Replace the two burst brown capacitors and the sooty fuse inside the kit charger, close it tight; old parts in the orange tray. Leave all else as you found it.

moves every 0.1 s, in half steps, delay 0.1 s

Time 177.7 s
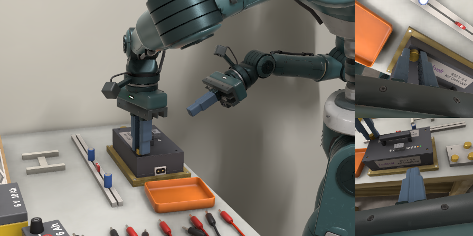C518 R510587542423547457451500587000e617567603 L484594495500600499424501565016e504517427

L501500498503390500500
L501500498503390500500e505504497
L501500498502392501500
L501500498500390500500
L501500498500390500500
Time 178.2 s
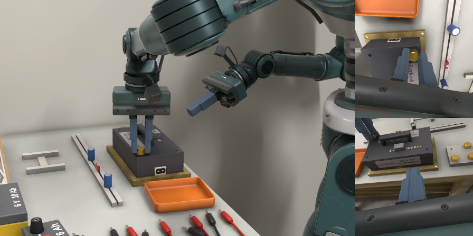C518 R510587542423547457451500587000e618566603 L484594495500600500404500471016e505519426

L501500498501390498500
L500500500501390498500
L500500500501390498500
L500500500501390498500e503508500
L501500498501390498500
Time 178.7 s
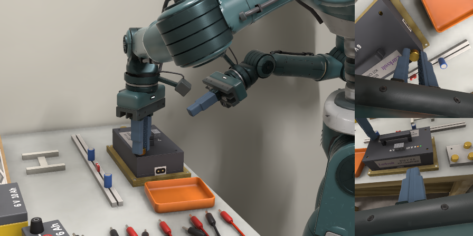C518 R510587542423547457451500587000e618566603 L484594495499600500472499404016e507523426

L501500498501390498500
L501500498503390497500
L500500500504392498500
L500500500503390500500
L500500500501390498500
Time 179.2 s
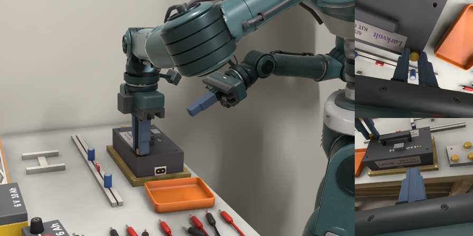C518 R510587542423547457451500587000e617567603 L484594495500600499566499425016e509526426

L500500500503392500500e507508498
L500500500503392500500
L500500500502398501510
L500500500500434500500
L500502500500474500500
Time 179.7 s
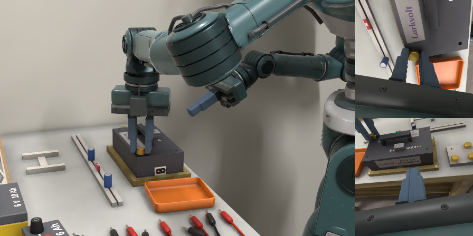C518 R510587542423547457451500587000e617566603 L484594495500600500600500501026e510529426

hold
L502500501502508501500
L502500501502546501500
L500500500500586500500
L498498499499604502500
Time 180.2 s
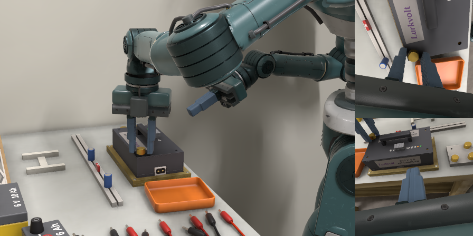C518 R510587542423547457451500587000e618566603 L484595495500600500596500472026e510528425

L500500500499608502500
L500500500500608500500e489482501
L500500500500610500500
L498500499499610502500
L502500501499610502500
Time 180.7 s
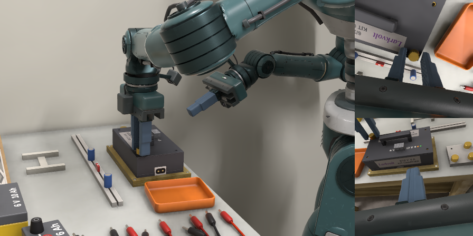C518 R510587542423547457451500587000e618567603 L484595495500600500530500405026e508524425

L502500501499610502500
L500500500500608500500
L500500500500610500500
L500500500500610500500
L500500500500610503500e492480501
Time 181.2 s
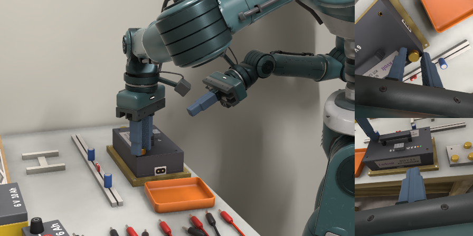C518 R510587542423547457451500587000e617567603 L484595495500600500436500423026e506522426

L500500500500610503500
L500500500500610500500
L500500500498608499500
L500500500499610502500
L500500500500610503500
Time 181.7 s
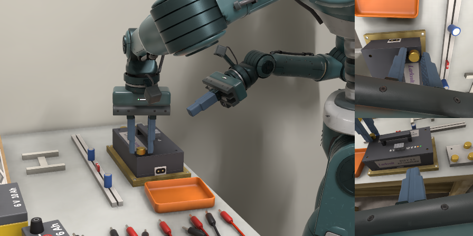C518 R510587542423547457451500587000e618566603 L484595495500600500401500512026e504518426

L500500500500610500500
L500500500500610500500
L500500500499610502500
L501500498499610502500
L500500500500610500500
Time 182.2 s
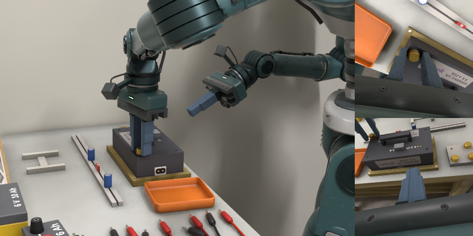C518 R510587542423547457451500587000e618566603 L484595495500600500456500590026e503516427

L500500500500610500500
L500500500499608502500e493484502
L500498500499610502500
L500498500500610500500
L500500500500610500500
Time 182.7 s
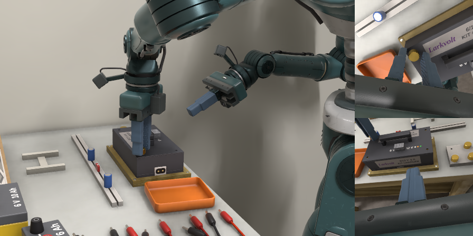C518 R510587542423547457451500587000e618566603 L484594495500600500552500586026e502513427

L498500499499610502500
L500500500499602502500
L502500501500564500500
L500500500500524500500
hold
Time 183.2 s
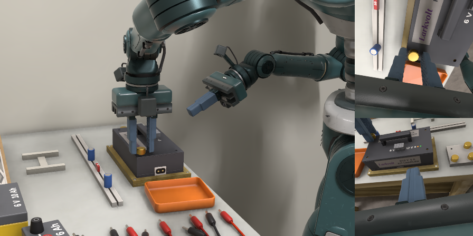C518 R510587542423547457451500587000e618566603 L484594495500600500594500533026e501512428

L500500500500500500483
hold
hold
hold
hold
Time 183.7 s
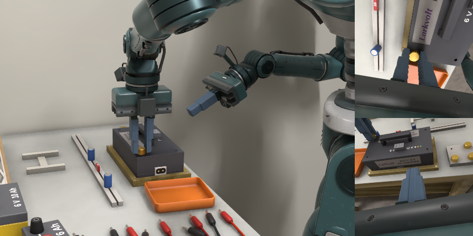C518 R510587542423547457451500587000e618566603 L484594495500600500594500533016e501512428

hold
L500500500500456500500
L500500500500412500500
L500500500501392498500e501502498
L500500500501392498500
L500500500501392498500
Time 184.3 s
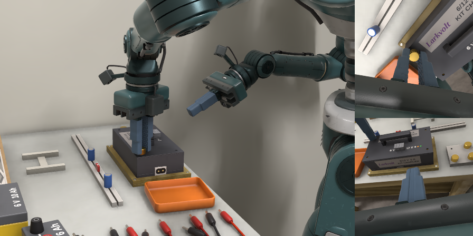C518 R510587542423547457451500587000e618567603 L484594495500600500550500586016e502513427

L500500500501390498500
L500500500501388498500
L500502500501390498500
L498502499503392500500
L498502499503390500500
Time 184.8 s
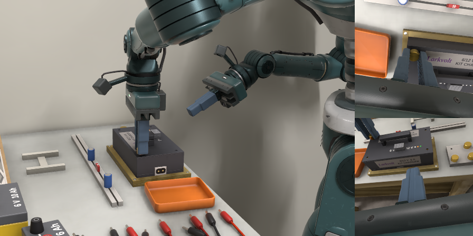C518 R510587542423547457451500587000e618567603 L484594495500600499455501589016e503516427

L498502499503390500500
L498502499503390500500
L498502499503390500500e505504494
L500502497502390501500
L500502497500390500500
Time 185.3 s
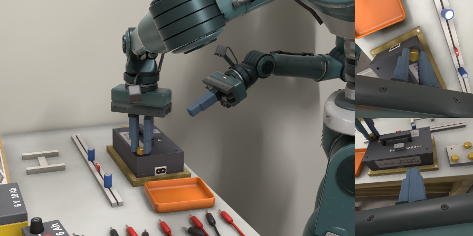C518 R510587542423547457451500587000e618567603 L484594495500600500401500510016e504518426

L501502498500392500500
L501502498500390500500
L501502498500390500500
L501502498501390498500
L501502498501390498500
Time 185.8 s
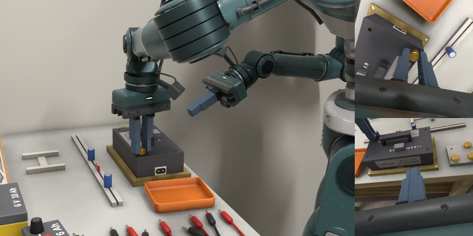C518 R510587542423547457451500587000e617567603 L484594495500600500437500422016e506522426

L501502498501392498500e504506498
L501502498501390498500
L501502498501392498500
L501502498503392497500
L501502498503390497500
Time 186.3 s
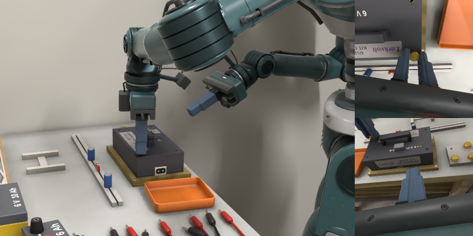C518 R510587542423547457451500587000e617567603 L484594495500600499530499405016e508525426

L500502500503388500500
L500502500503392500500
L500502500503392500500e507508498
L500502500503392500500
L500502500503396500510
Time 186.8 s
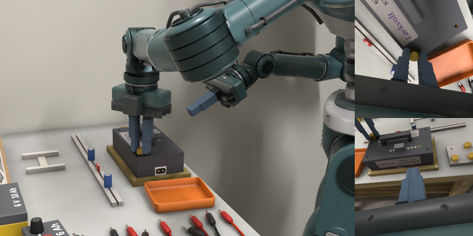C518 R510587542423547457451500587000e617566603 L484594495500600500597500474016e509528426

L500502500500434500500
hold
L499500502502496501500
L499498502502508501500
L500498500500546500500
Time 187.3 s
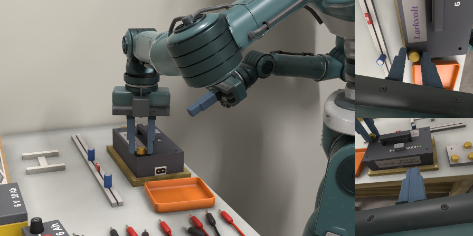C518 R510587542423547457451500587000e618566603 L484595495500600500600500502026e510529425

L502500501500586500500
L500500500500604500500
L500500500499608502500
L500500500499610502500
L500500500502610501500
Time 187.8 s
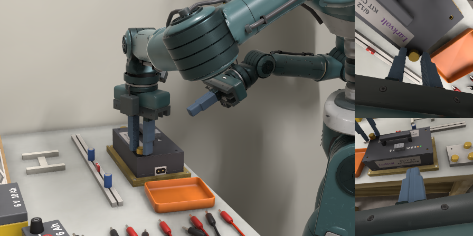C518 R510587542423547457451500587000e618566603 L484595495500600500564500423026e509526426

L500500500500610500500e491480498
L500500500499610502500
L500500500499608502500
L501500498500610500500
L500500500500610500500
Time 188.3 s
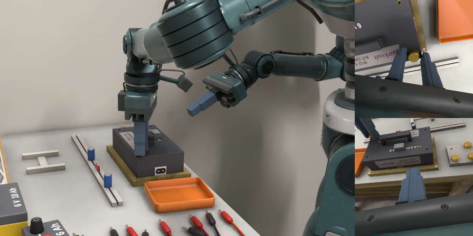C518 R510587542423547457451500587000e618566603 L484594495500600500471500404026e507522426

L500500500500610503500
L499500502500610503500
L500500500500610500500
L500500500500608500500
L500500500499610502500e490482502
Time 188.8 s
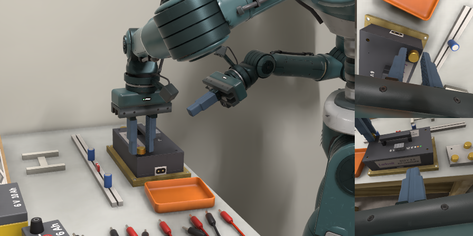C518 R510587542423547457451500587000e618566603 L484595495500600500404500473026e505520426

L500500500499610502500
L500500500500610500500
L500500500500610500500
L500500500499610502500
L500500500499608502500
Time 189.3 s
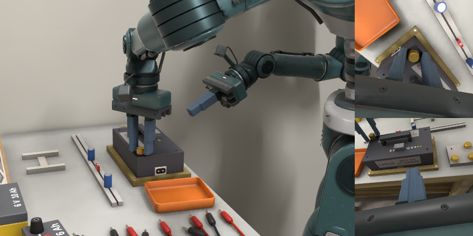C518 R510587542423547457451500587000e618566603 L484595495500600500425500566026e504517426

L500500500500610500500
L500500500500610500500
L500500500499610502500
L500500500499608502500
L500500500500608500500
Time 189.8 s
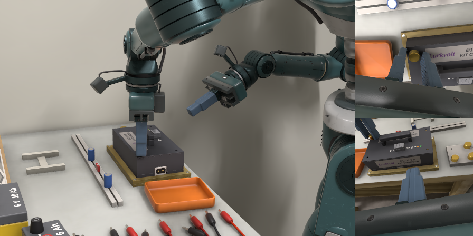C518 R510587542423547457451500587000e618566603 L484594495500600500514500599026e503514427

L501500498500610500500e493482502
L500500500500610500500
L500500500499610502500
L500500500499602502500
L500500500500566500500
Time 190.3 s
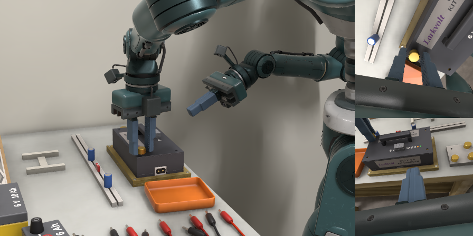C518 R510587542423547457451500587000e618567603 L484595495500600500590500543026e501511428

hold
L500500500500504500500
L500500500500500500483
hold
L500500500
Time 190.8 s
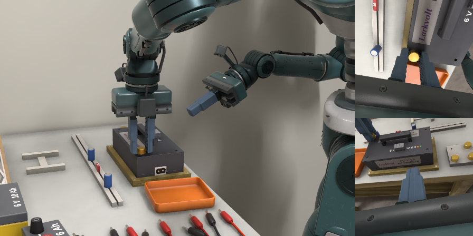C518 R510587542423547457451500587000e618566603 L484595495500600500594500533017e501511428

hold
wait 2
L500500500500456500500
L500500500500412500500
L500500500500392500500
L500500500501390498500
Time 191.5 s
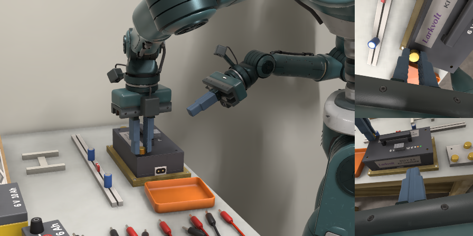C518 R510587542423547457451500587000e618566603 L484595495500600500574500567016e502513427

L500500500501390498500
L500500500501390498500e503502497
L500500500501390498500
L500500500501390498500
L500500500501390498500
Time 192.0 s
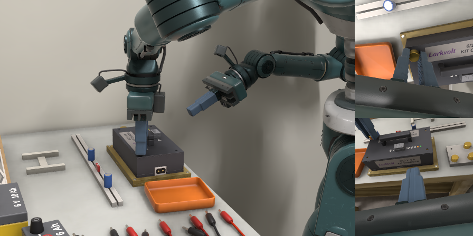C518 R510587542423547457451500587000e618566603 L484595495500600499484501599016e503515427

L500500500503390500500
L500500500503390500500
L498500499503390500500
L498500499503390500500
L498500499503390500500
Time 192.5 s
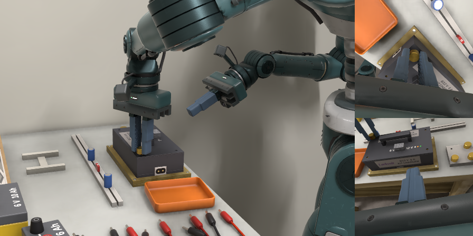C518 R510587542423547457451500587000e618566603 L484595495500600499408500540016e504518426

L500500500501390498500e505508497
L501500498501390498500
L501500498501392498500
L501500498501390498500
L501500498501390498500
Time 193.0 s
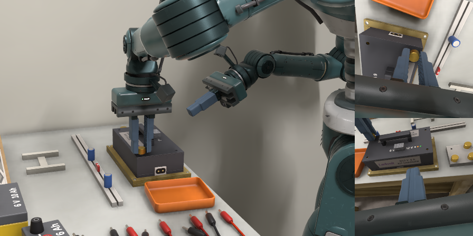C518 R510587542423547457451500587000e618566603 L484594495500600500417500445016e506521426

L501500498501390498500e504506498
L501500498501390498500
L501500498501390498500
L500500500501390498500
L500500500501390498500
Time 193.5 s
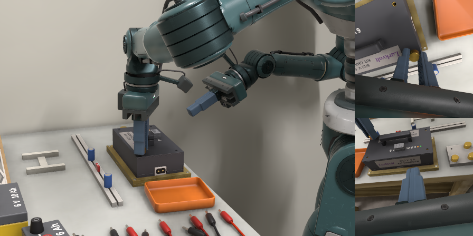C518 R510587542423547457451500587000e618566603 L484594495500600500502500400016e508524425

L500500500501392498500
L500500500501390498500e504508501
L500500500500390497500
L500500500498390499500
L500500500500390500500
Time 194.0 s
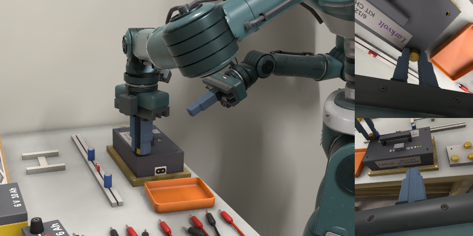C518 R510587542423547457451500587000e618566603 L484594495500600500585500447016e509527426

L500500500500398500500
L500500500501434498500
hold
L500500500500496500500
hold
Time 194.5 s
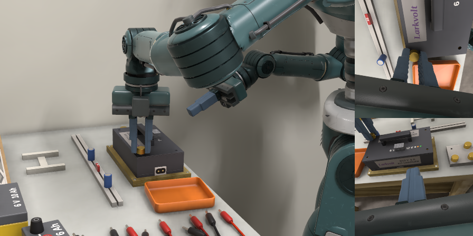C518 R510587542423547457451500587000e618566603 L484594495500600500600500503016e511529426

hold
L500496500
L500492500
L500492500
hold
hold
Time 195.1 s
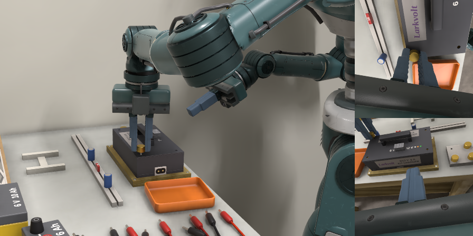C518 R510587542423547457451500587000e618566603 L484593495500600500600500503016e510529425

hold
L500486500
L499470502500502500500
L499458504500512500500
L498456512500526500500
